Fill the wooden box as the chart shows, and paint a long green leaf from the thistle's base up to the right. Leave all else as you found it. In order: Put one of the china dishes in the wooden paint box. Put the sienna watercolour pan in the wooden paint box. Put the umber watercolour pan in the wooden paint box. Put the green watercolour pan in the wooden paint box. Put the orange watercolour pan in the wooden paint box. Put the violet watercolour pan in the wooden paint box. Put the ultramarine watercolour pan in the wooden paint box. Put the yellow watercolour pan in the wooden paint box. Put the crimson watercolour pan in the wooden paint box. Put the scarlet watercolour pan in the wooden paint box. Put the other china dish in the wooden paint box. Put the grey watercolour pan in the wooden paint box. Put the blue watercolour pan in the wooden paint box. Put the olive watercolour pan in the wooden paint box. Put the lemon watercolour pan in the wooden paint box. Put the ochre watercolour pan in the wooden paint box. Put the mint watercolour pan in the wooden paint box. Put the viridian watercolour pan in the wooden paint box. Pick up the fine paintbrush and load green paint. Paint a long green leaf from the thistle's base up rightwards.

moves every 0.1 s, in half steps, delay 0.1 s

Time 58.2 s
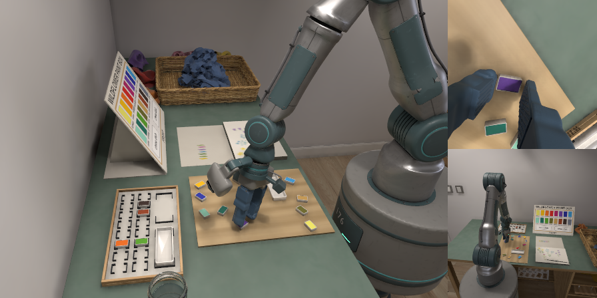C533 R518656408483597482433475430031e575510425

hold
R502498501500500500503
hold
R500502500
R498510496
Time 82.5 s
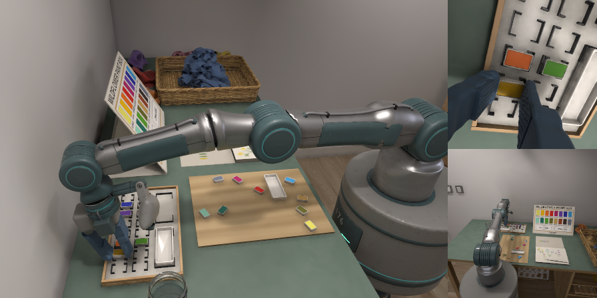C533 R452658383521598504597479515028e531585405

hold
hold
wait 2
R506498502500500500510
hold
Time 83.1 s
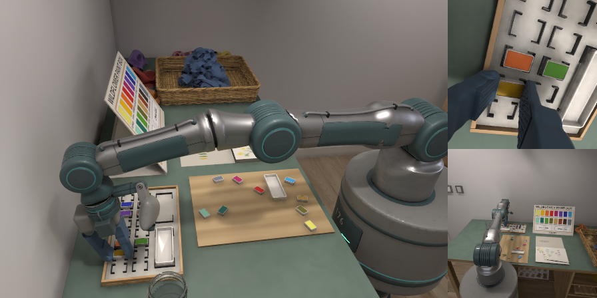C533 R452659383521598504597479515028e531585405

R508490502
R508484502
R514474509500502500500
R527470523500508500492
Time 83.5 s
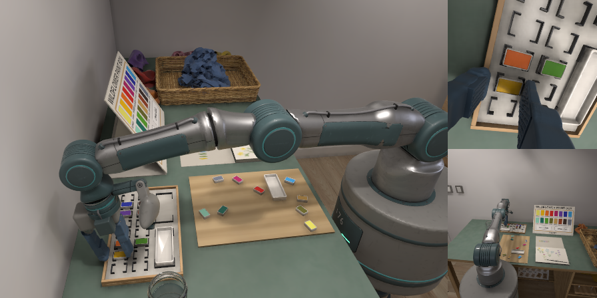C533 R452657383521598504597479515038e531585405

R537468533498512500500
R549480549498518500500
R564490566500526498500
R578494579500532498500
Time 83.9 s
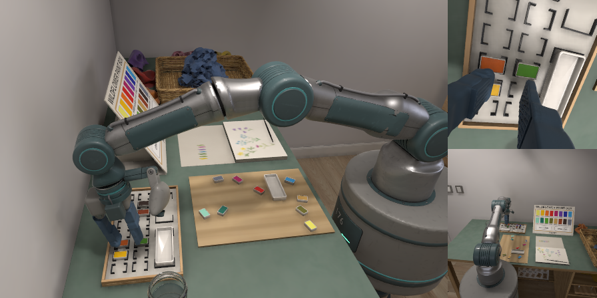C533 R459652390521598501598479507030e535562409

R583498586500532498500
R586498589500534498500
R586498589500534498500
R585496589501534496500
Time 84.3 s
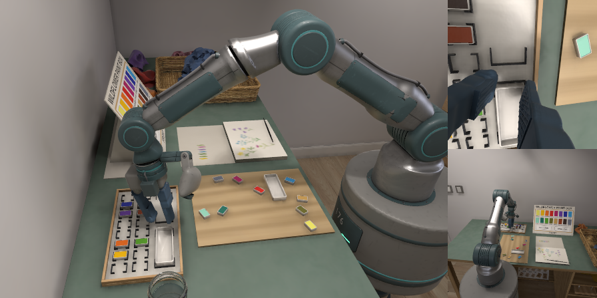C533 R476652407521598496596479483030e544540420

R587498589500534496500
R586498588501534497500
R586498588501534497500
R586498588501534497500
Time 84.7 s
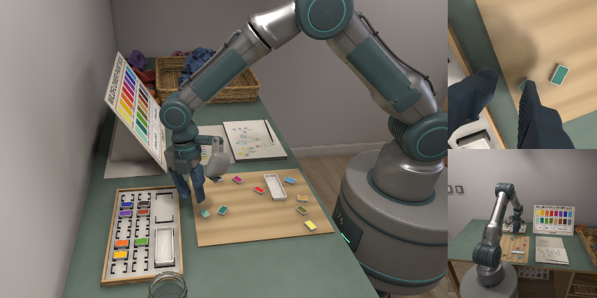C533 R495652427520597490589477460030e554527432

R585498589499534498500
R583498587499534498500
R579500580500532497500
R564506564501524496500
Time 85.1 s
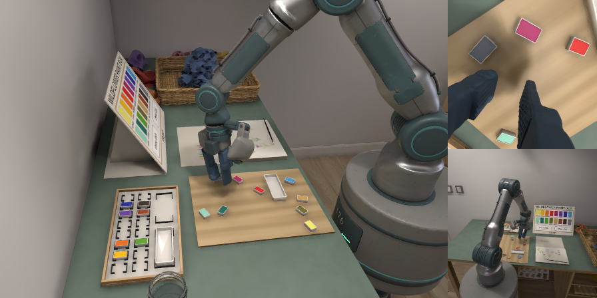C533 R513652445518597484575476438030e564518444

R538518539500514497500
R517524517501506498500
hold
hold
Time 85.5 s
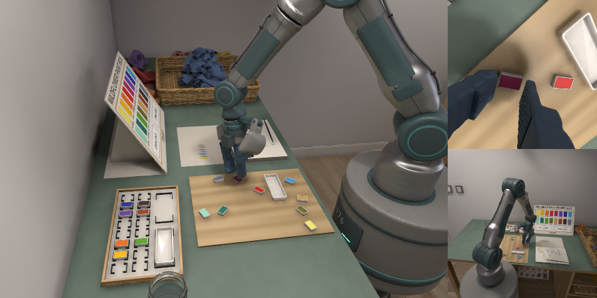C533 R522656455517597481566475429030e567517450

R501496498
hold
R501498498500500500504
hold
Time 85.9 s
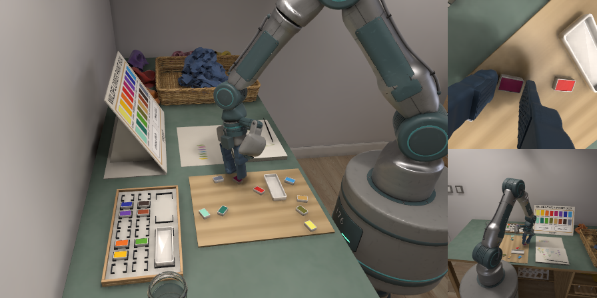C533 R522656455517597482566475429030e566518450

hold
hold
R505502496
R508510491
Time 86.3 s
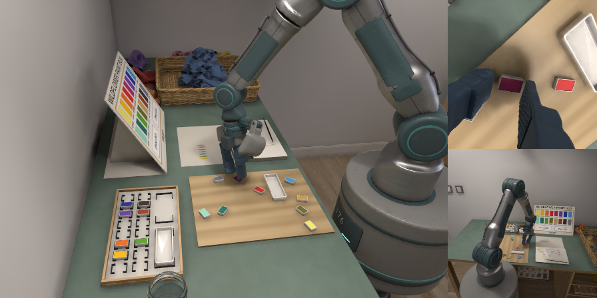C533 R522656455517597482566475429034e566518450

R508516491500502500500
R506518495
R504514498
R503506499
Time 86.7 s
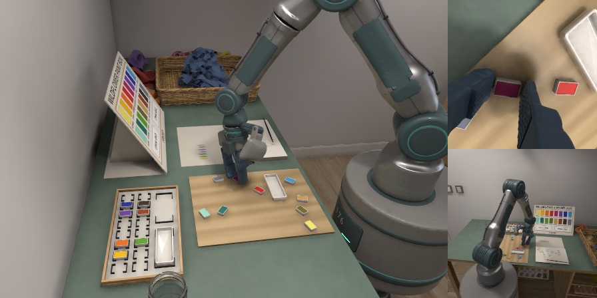C533 R523660454517597481565475429034e565519450

hold
hold
R504500498500500500491
hold
hold
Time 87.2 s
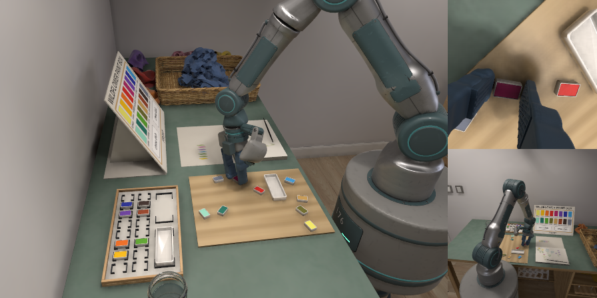C533 R523660454517597482565475429030e564519450

R501500498
R501494498
R501480498
R495464494500496500500
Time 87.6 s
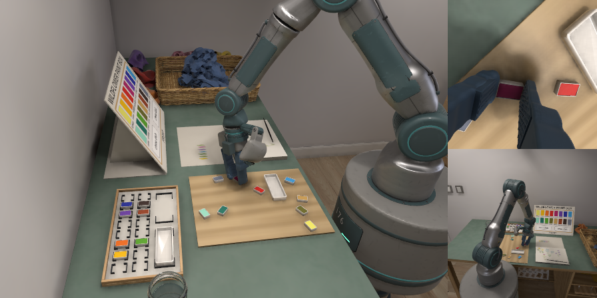C533 R523660454517597482565475429028e564519450

R480454484500490500500
R452460467502480501500
R422478448502470501500
R402494436500462500500
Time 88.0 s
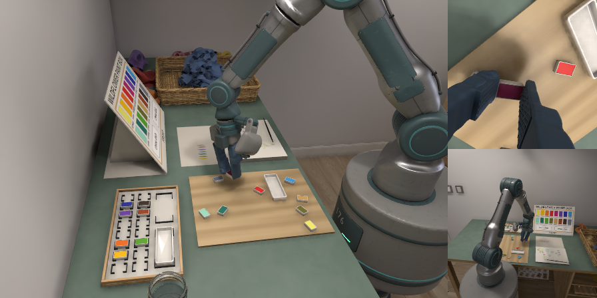C533 R515652449518597484573476436028e566517446

R395500433499460501500
R396498433500460503500
R398498433501460504500
R396498433501460504500
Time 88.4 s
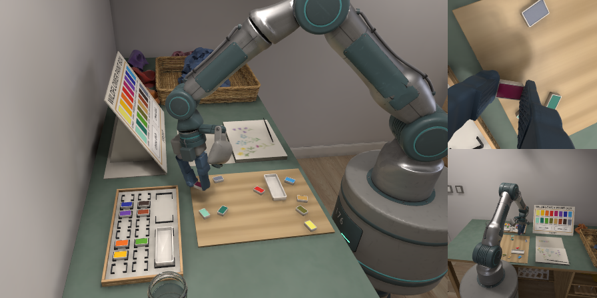C533 R492652435523597491589476460028e554527437

R395498433499460503500
R394498435499460503500
R396500435500460504500
R405500439499464504500
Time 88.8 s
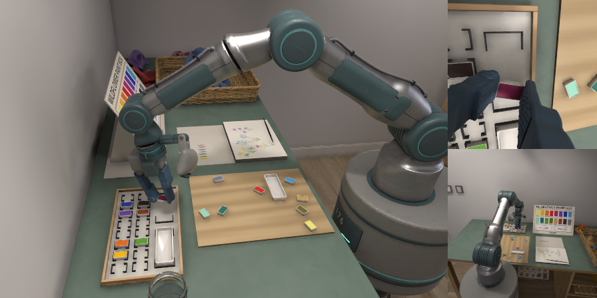C533 R469652421524597498596476489028e541544428

R420500450499470504500
R431500459499474504500
R449508470500480504500
R469522479500486502500
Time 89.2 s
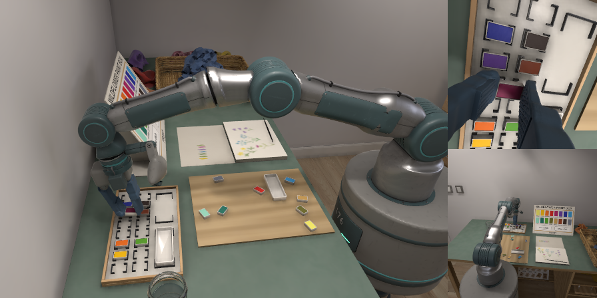C533 R452652411522598502597478510028e532567420

R488524490
R498512498
R504500502
hold
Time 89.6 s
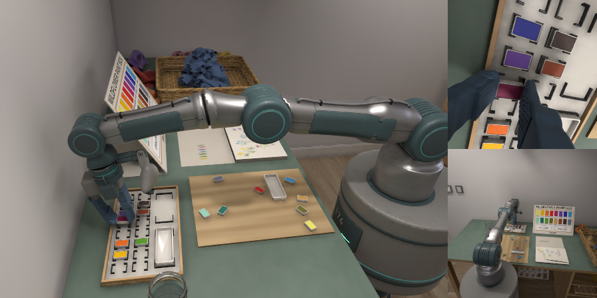C533 R448656409521598503597478514028e529582418

hold
R508502502
R510508502
R508508502
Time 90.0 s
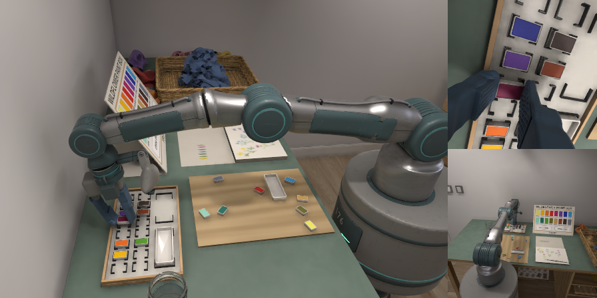C533 R449657409522598503597478514028e529581418

R506504500
R504502500
hold
hold
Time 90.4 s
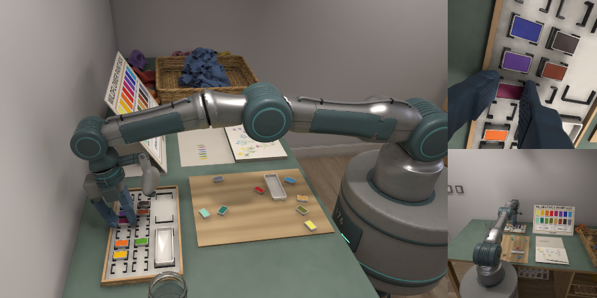C533 R449659409521598503597478514028e529581418

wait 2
R506498502500500500510
hold
R506496502
R506494500
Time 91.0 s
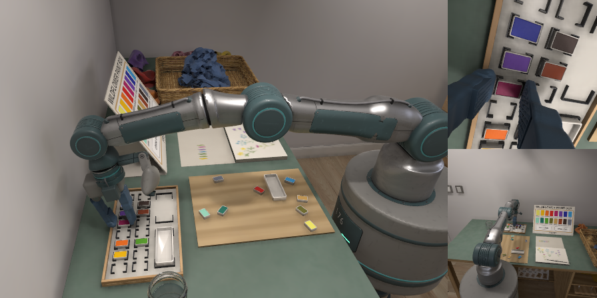C533 R449657409521598503597479514038e529580419

R510480502
R526468509500506500492
R546466515500512500500
R568474523500518500500
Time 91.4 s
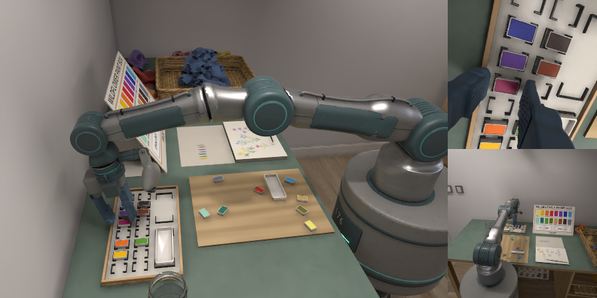C533 R450655410521598503597478513036e530573419

R585490531500522498500
R598496537500526498500
R606496540500530498500
R610496542500530498500
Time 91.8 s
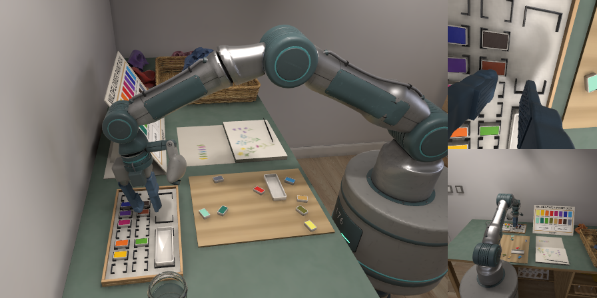C533 R467652416522598499598478497030e539548423

R611498542499530496500
R611498540499530496500
R609498541501530496500
R610498542501530497500
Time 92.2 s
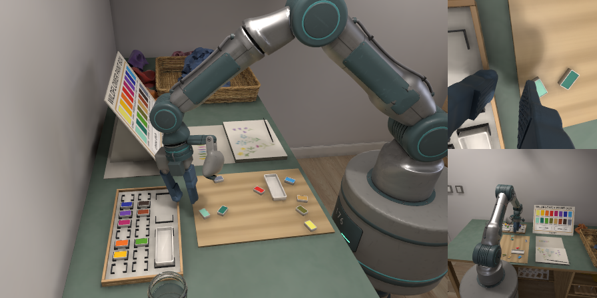C533 R491652425522597494594477475030e552529430

R610498540499530498500
R610498542499530498500
R609498542500530496500
R605498540499530496500
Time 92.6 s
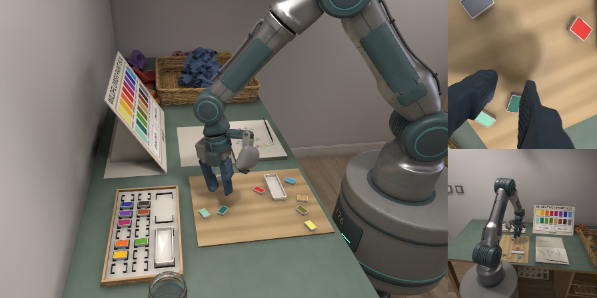C533 R511652432520597489587477457030e564517436

R599500536500528497500
R581508529500522497500
R548520517500512497500
R520522507501504499500
